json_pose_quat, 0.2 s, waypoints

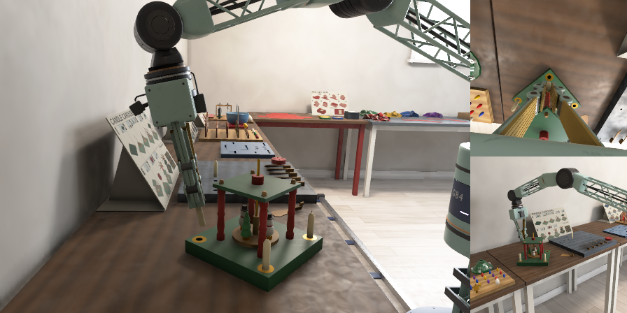R 971 334 133, -21 -1 -98, 2 -100 0, 13. Camera 917 1035 381, -4 -97 -22, -100 3 3
{"arm": {"position": [0.971, 0.334, 0.133], "rotation": [0.002, 0.994, 0.011, -0.106], "gripper": 0.013}}

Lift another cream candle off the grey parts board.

{"arm": {"position": [0.971, 0.334, 0.132], "rotation": [0.001, 0.994, 0.011, -0.110], "gripper": 0.007}}
